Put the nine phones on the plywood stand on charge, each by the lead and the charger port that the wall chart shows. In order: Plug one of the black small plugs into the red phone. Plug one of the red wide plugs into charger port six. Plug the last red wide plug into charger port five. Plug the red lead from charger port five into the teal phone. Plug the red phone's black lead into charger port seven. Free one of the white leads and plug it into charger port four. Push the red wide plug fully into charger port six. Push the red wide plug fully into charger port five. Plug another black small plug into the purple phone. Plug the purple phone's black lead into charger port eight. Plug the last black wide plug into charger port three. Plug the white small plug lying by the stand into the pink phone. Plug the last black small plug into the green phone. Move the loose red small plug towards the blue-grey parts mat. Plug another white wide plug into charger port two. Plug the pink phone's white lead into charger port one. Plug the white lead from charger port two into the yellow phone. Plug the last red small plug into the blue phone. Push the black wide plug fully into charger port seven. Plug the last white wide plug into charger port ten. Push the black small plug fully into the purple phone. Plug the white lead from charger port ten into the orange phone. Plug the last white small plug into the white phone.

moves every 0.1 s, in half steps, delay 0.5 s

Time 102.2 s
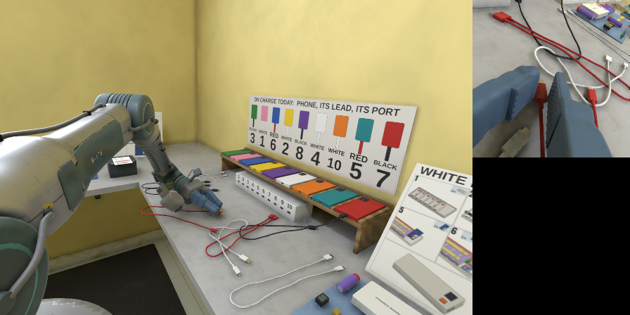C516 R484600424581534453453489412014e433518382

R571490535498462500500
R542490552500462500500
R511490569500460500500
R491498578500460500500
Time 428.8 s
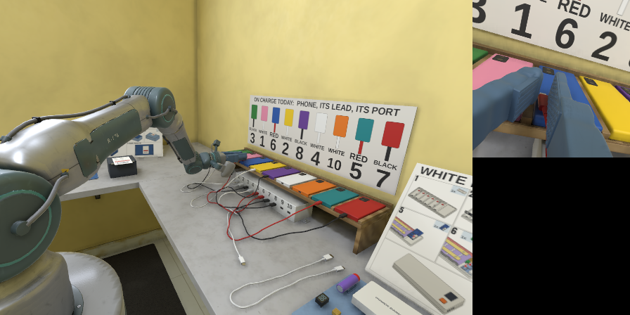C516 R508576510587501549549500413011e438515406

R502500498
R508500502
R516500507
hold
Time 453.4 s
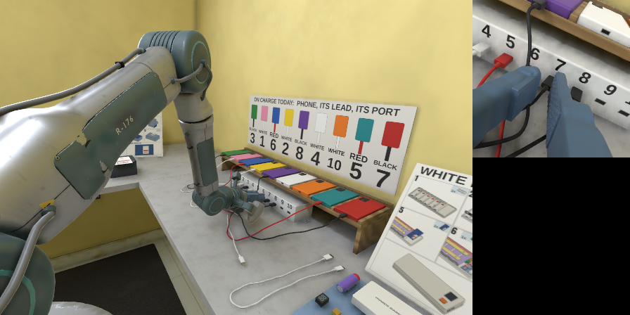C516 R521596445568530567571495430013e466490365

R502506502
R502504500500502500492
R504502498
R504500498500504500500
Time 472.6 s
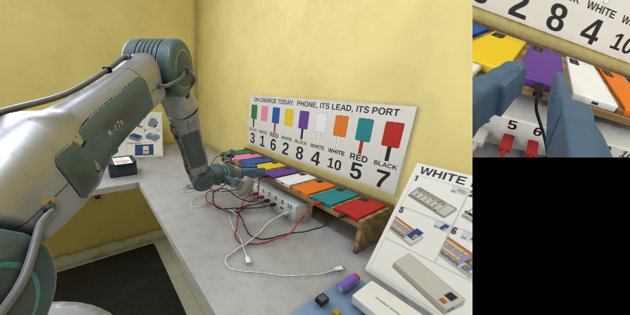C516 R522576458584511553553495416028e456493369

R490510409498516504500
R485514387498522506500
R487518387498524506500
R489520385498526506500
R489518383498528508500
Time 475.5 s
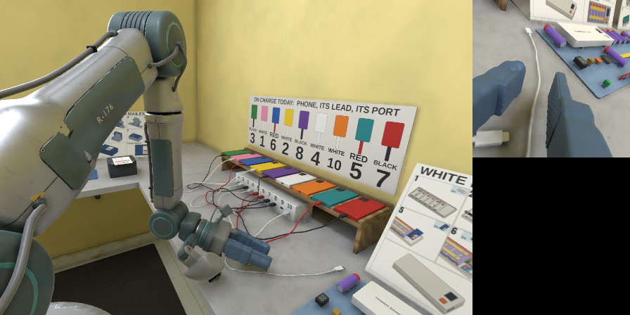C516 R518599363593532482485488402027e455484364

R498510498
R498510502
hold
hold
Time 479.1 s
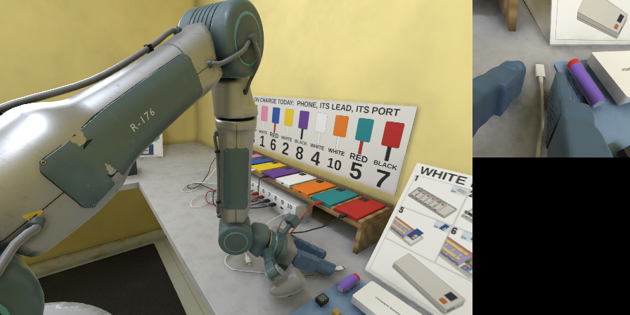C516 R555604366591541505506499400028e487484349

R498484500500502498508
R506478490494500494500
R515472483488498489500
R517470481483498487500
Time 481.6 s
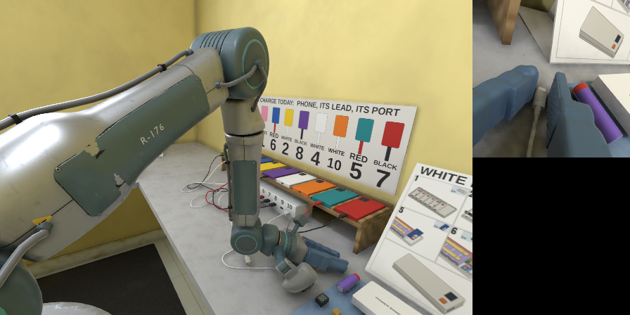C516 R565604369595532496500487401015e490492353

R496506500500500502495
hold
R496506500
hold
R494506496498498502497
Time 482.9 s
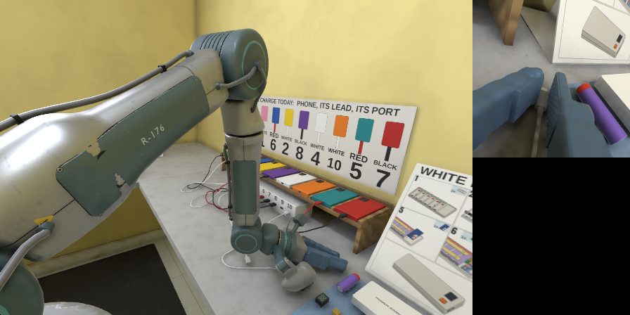C516 R565605370595532496500488401010e490492354

hold
hold
R490460498500500498497
R480424497
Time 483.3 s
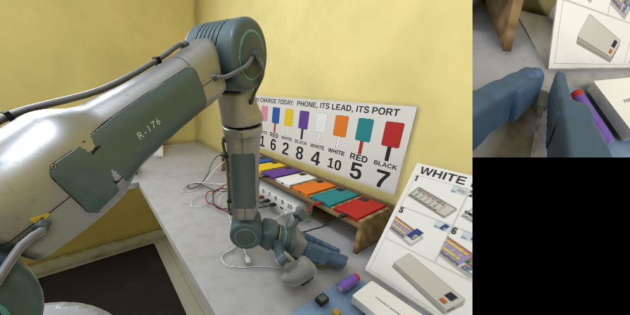C516 R564601369595532496500487401010e489489352

R464400496500500496500
R454402498
R444404502500500496500
R438406503500500496500
R436408501
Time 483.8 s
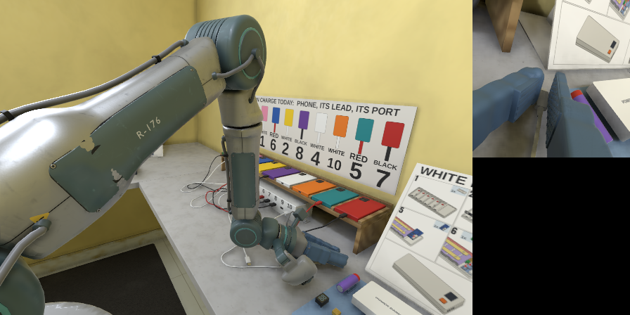C516 R564599369595532496500487401010e488487351

R436408501500500496500
R438408503
R440406505
R448402506500502498500
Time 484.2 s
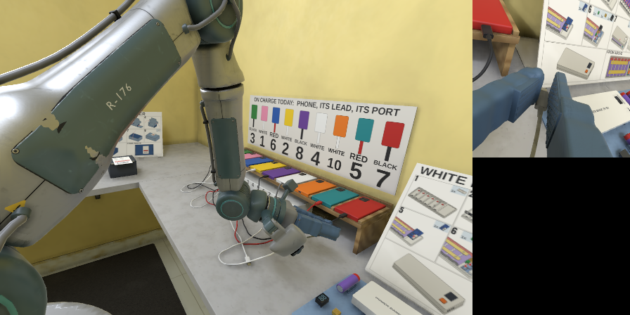C516 R555579369595530497501487401010e476470344

R454398506
R460396510
R464394510
R466394511500498500500
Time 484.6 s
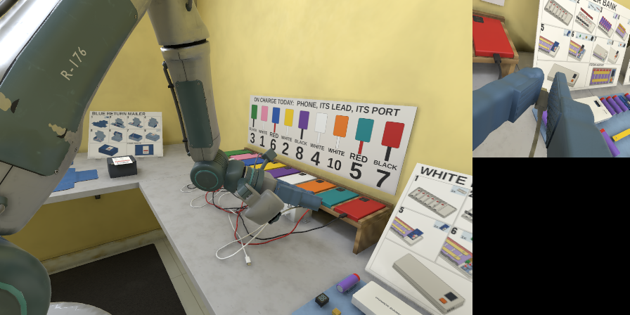C516 R542561370596528497501487401010e462457334

R470394507500496498500
R484396491500494498500
R505404470500492498500
R532428443500492500500
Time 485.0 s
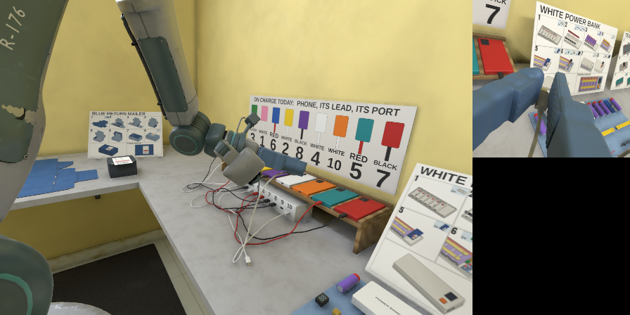C516 R532540372596528497500487401010e451447319

R553458426500492500500
R565490421500490498500
R567516425500490498500
R563544435500490500500
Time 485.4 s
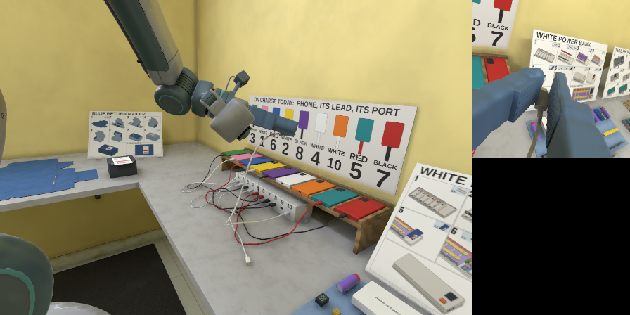C516 R526519373596528499503487401010e444441303

R556566450500490500500
R537586480500490500500
R516598507500492500500
R501590522500492500500
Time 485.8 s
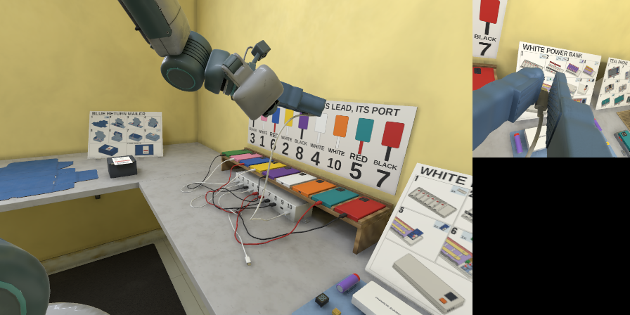C516 R536510360596528506510487401010e440439286

R493570524500494500500
R493538514
hold
R498498498
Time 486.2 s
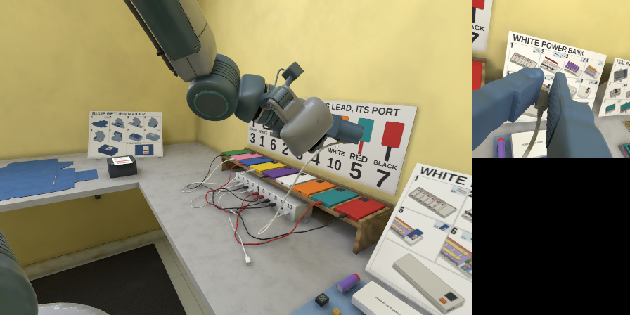C516 R548522351595527513517487402010e443439288

hold
hold
R506514510500498500500
R519540531500496500500
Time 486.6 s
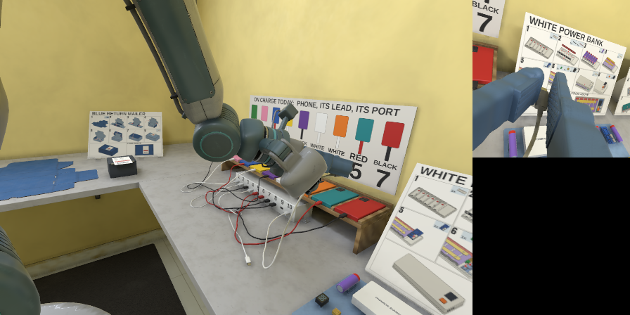C516 R548537355595527516521487403010e453442301

R526560553500494502500
R521564567500492502500
R505554578500490500500
R490544588500488500500
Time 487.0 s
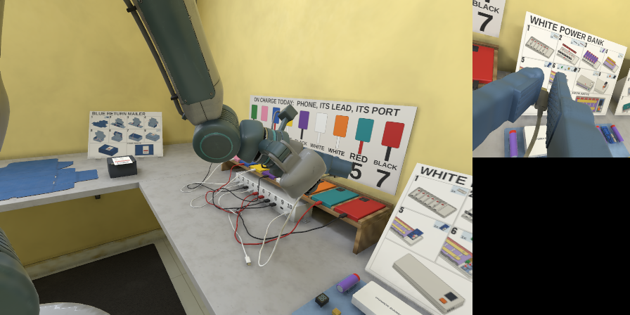C516 R548537355595527516521487403010e453442301

R480534593500488500500
R472526593500490502500
R466522593500490502500
R464522593500488502500
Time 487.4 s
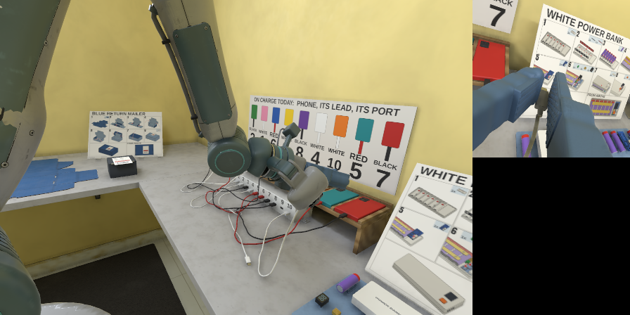C516 R552548365594528520524487404010e462448314

R462522592500488502500
R460520592500488502500
R456518592500488500500
R456520590498488500500
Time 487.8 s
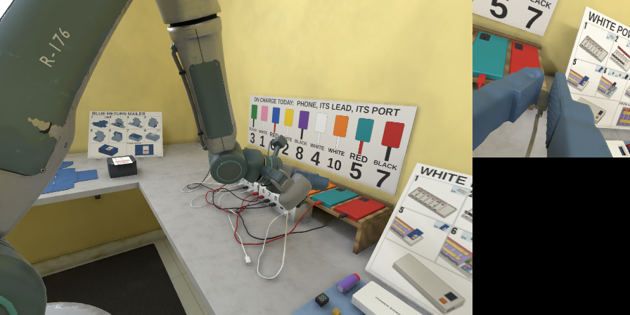C516 R549556384592529526531486406010e466455327

R464526589500490502500
R478532589500490502500
R499540580500488502500
R517546567500488500500
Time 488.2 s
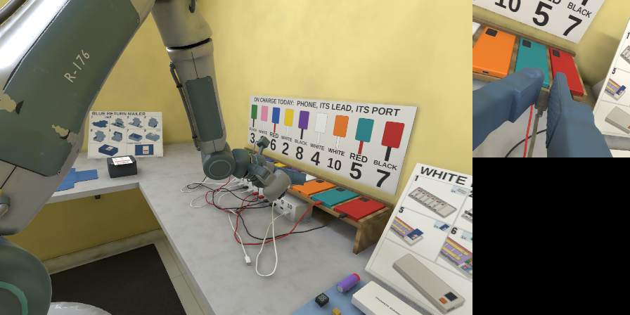C516 R541561404590530533538486408010e463460338

R528544545500492500500
R529536531
R519518517500496500500
R508506504
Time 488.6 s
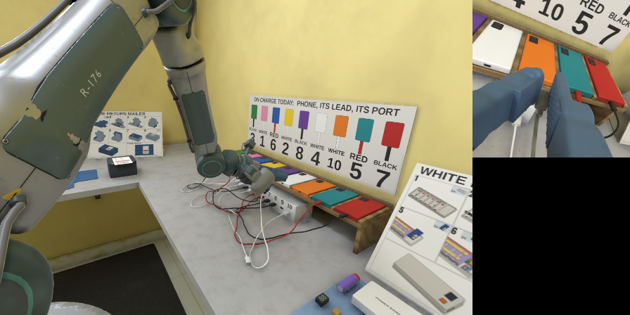C516 R534567423587531538544486411010e461468348

hold
hold
R502496498502500500500
R518494501510500492500
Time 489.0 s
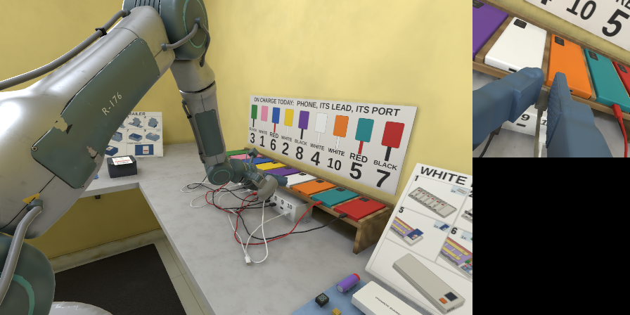C516 R539576434585531543549486414010e465478356

R534492503519498487500
R542494506523498483500
R542490506525498481500
R538490508525496481500
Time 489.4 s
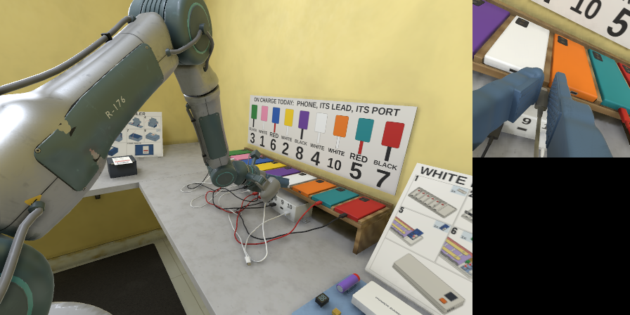C516 R540578435584531544550486414010e466479357

R536492506525496483500
R524498501516498489500
R508504498506500494503
hold
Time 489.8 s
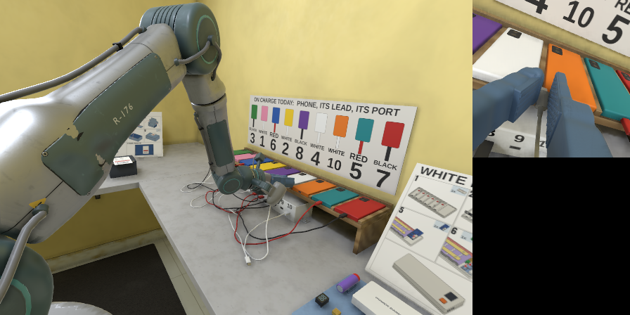C516 R546577436586520547549491413010e471484359

R500508498
R496510496500500500496
R492512494
hold
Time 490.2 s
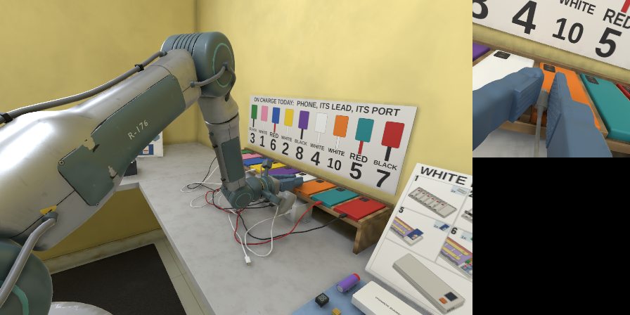C516 R553576438586503550550499414010e477492362

R492510496
hold
hold
hold
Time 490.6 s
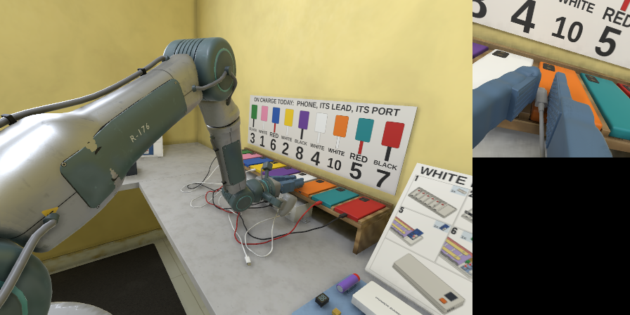C516 R554577438586502550550500414013e477494362

hold
R496510496
R498510498496500504494
R498506498
R498502498498500502500
R498494498
R496488492
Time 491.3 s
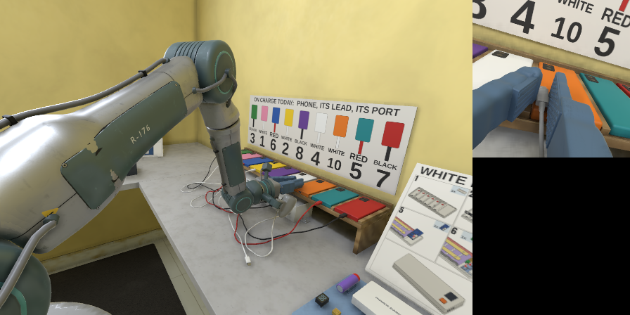C516 R554577438587501550550500413012e477495363

R485488473498500502500
R472492455498500504500
R468500449496500506500
R474510455496500508500
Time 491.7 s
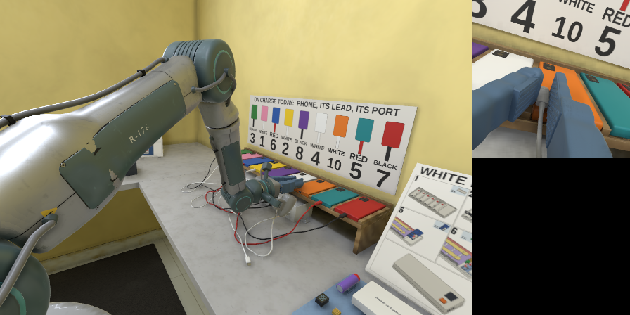C516 R553577438587502550550499413010e477494363

R485518467
R495520480
R498514490500500502500
hold
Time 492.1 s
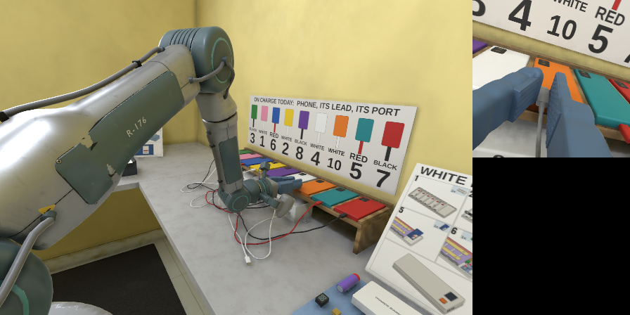C516 R550576432586505550550499414010e476490361

R498496496
hold
hold
hold
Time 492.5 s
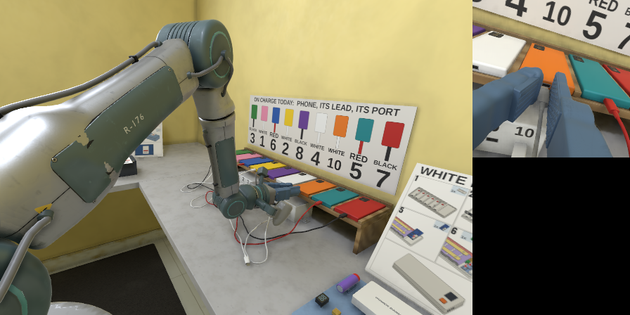C516 R548580427586508550550499414010e475488359

hold
R508496502496498506500
R516498507493496512500
R514496505496496510500
R508496502498498506500
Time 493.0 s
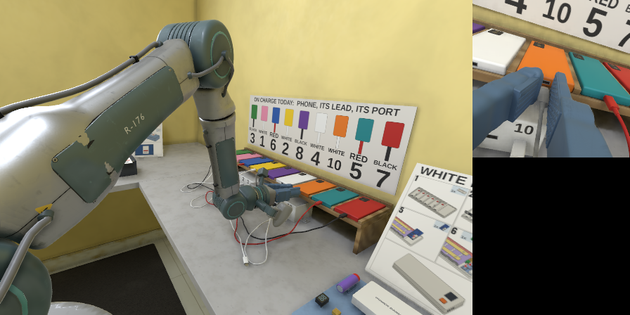C516 R548581426586509550550499414010e476488359

R504496500
R504496500
R504496500
R504496500
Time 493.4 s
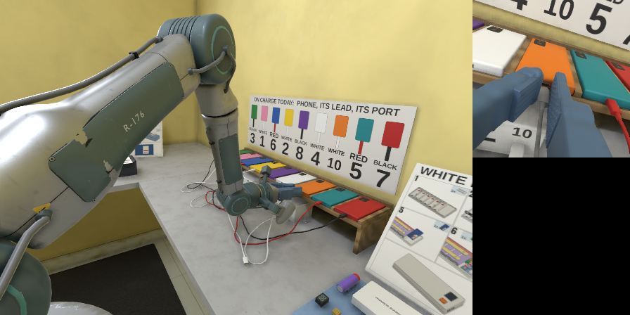C516 R550581427585514551552499414010e476486358

R502494500
R504492500
R504492502
R506494502
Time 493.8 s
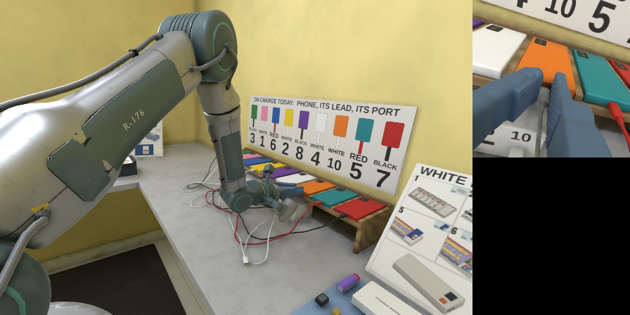C516 R551581428584516551552500415010e477485357

R506496502
hold
R508496504
hold
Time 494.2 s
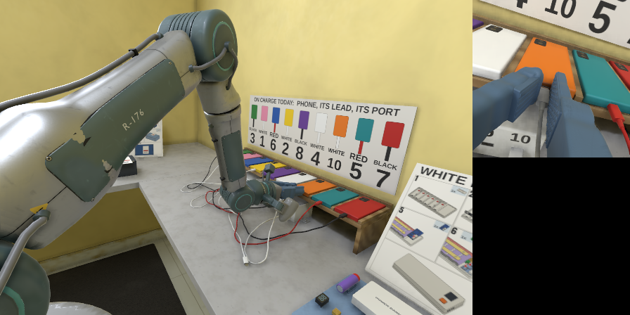C516 R551580428584517552552500415010e477485357

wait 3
R504498502
R502500500
R500500498
hold
R502496500
R502492500
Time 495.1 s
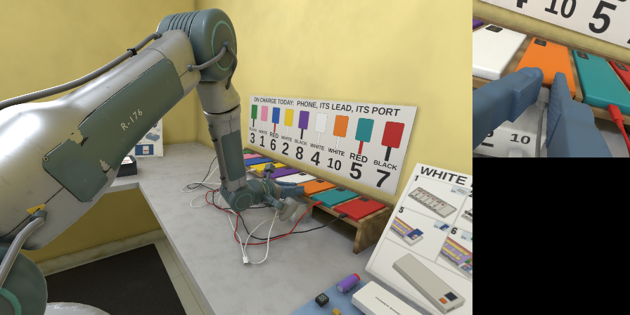C516 R551580428584517551552499415010e477485357

R504492500
R506492502
hold
R508494502
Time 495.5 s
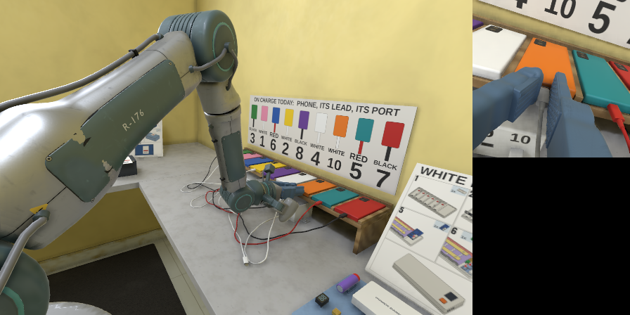C516 R551581428584516551552500415010e477486357

hold
R508494504
hold
hold
hold
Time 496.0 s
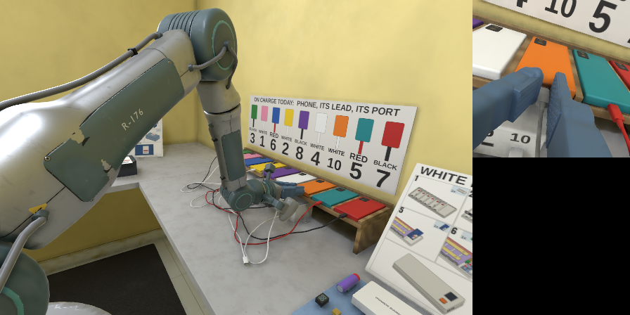C516 R551581428584517551552499415010e477485356

R506494500502500498510
R502494498502500498504
R502496496
R502494496
R496492492
R489486487500500496511
R477478483505498484500
R471470481507496472500
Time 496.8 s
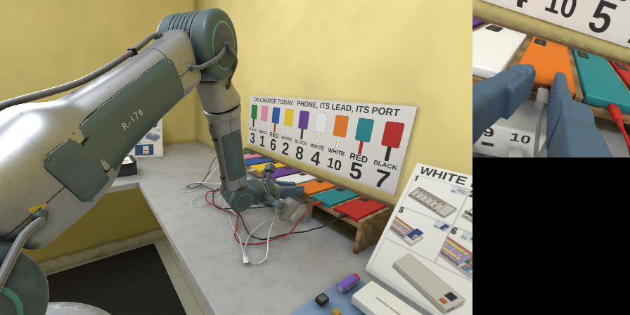C516 R551581428584517552552500415021e477485356

R479480485507498478500
R490490494
hold
R498496498500500498500
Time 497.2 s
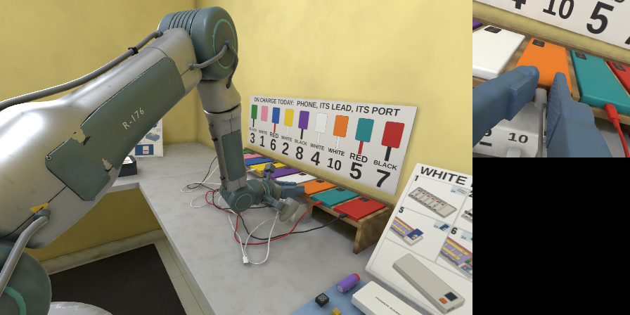C516 R551580427584516552552499415016e477484356

hold
hold
R496498496498492502487
R496500494494486506500
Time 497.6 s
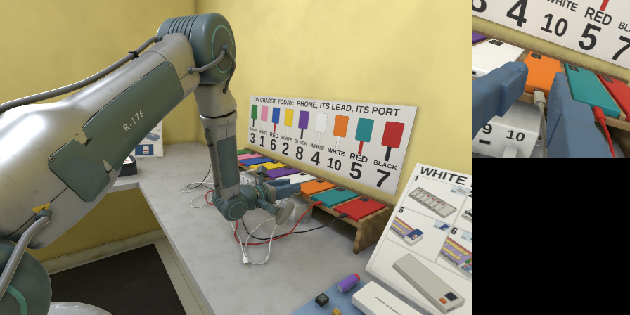C516 R547576425585503553553496415026e476486358

R496502490494484508500
R496504492494484508500
R498508498496488506500
R500512500
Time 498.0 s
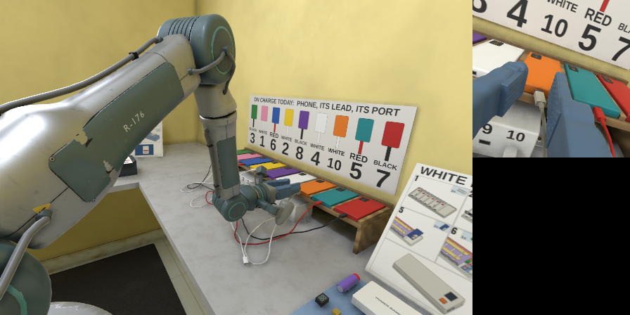C516 R547576425585503553553496416026e476486358

R500514502
R500508502
hold
R498498500
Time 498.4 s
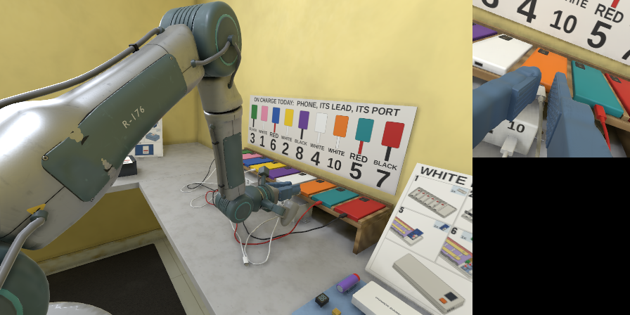C516 R546577424578509561562495422013e479483354

R498498500500500500494
hold
R498496498
hold
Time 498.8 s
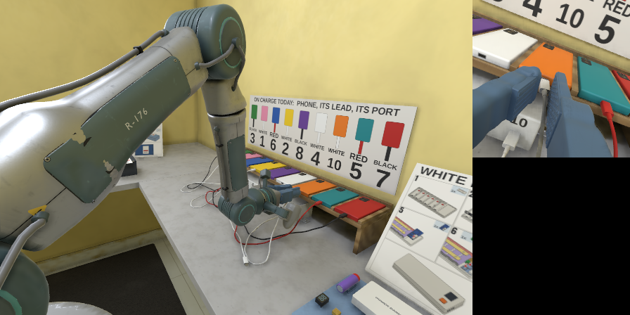C516 R547580424577510563564495423013e480484354

R498496498500502500500
R500496502500508500500
R500498506500514500500
R500498510500516500500
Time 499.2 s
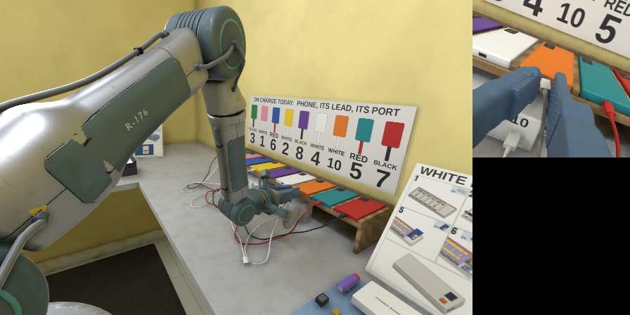C516 R547580425577510563564495423010e480485354

R502498508500516500500
R506496508500512498500
R510496506
R514496509
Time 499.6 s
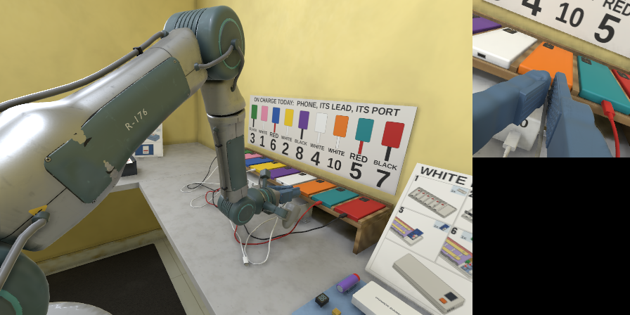C516 R547580425578511561562495422003e480485355

R516496509
hold
hold
hold
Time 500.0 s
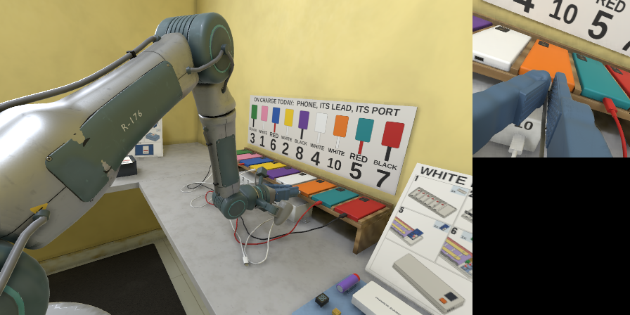C516 R546580426584511553554494416003e476486358

R516496509
R518496511
R520496511
hold
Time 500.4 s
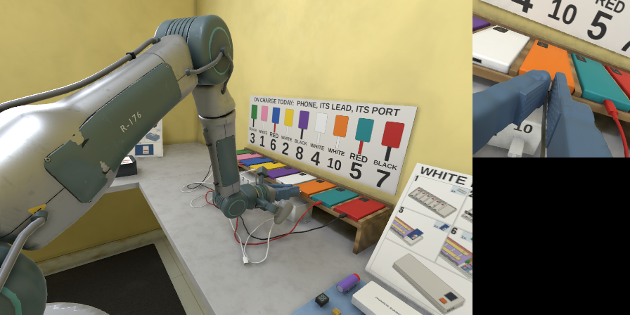C516 R547580427585511552553494415003e476487358

hold
R508498504
R500498500502500500509
hold
R500496498
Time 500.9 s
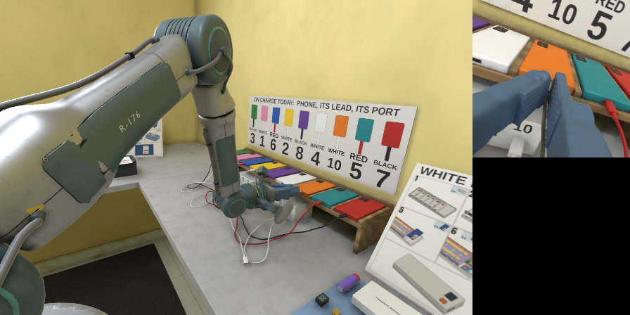C516 R547580427585511552553494415003e476487358

hold
hold
R500494496
R498490492
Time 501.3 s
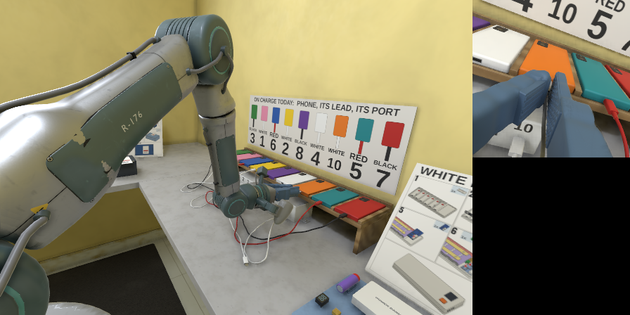C516 R547580427585511552553494415004e476487358

R494482490
R491472488502500498516
R485472483
R483480479500500500500
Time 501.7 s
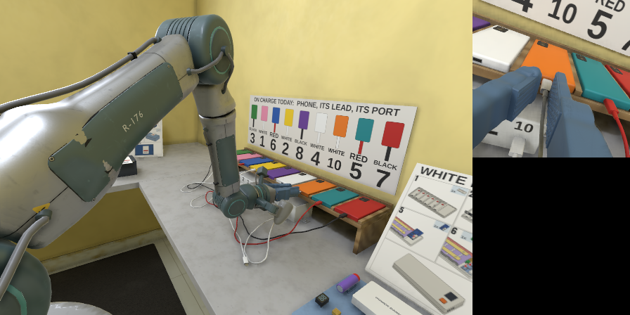C516 R547580427585511552553495415012e476487358

R487488485
hold
hold
hold
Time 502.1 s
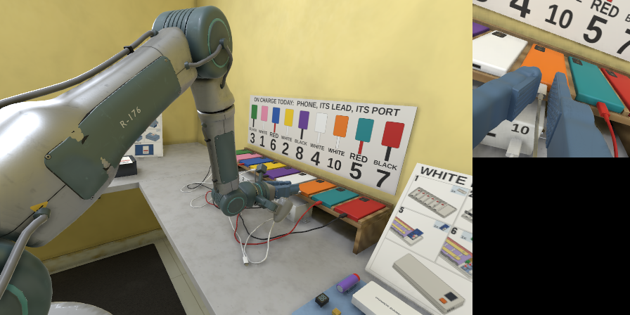C516 R546577425585510552553495415012e475484357

hold
hold
R485502483500512500511
R473508467498524502500
